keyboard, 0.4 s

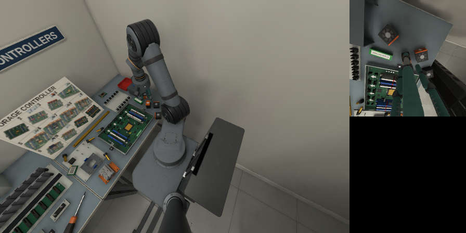R -203 675 549, 1 100 0, 86 -1 51, 48. Base. Camera 752, 0 86 51, 100 0 0

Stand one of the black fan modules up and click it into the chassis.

> f7
